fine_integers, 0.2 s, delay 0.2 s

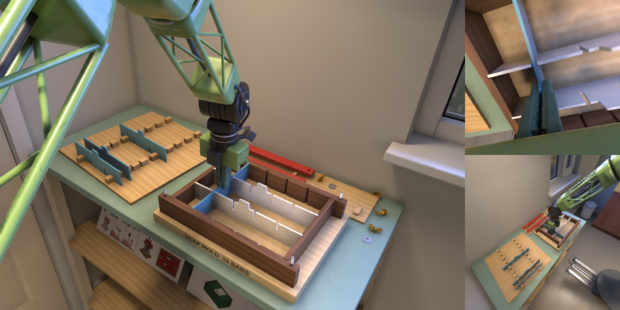R 929 -55 67, 0 0 -100, -31 -95 0, 3. Base. Camera 256 -281 632, 80 24 -55, 31 -95 3
92867,-5478,6684,31001,-4921,-32,322,0,0,0

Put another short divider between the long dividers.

92868,-5481,6919,31000,-4916,-40,1806,11,6,-1
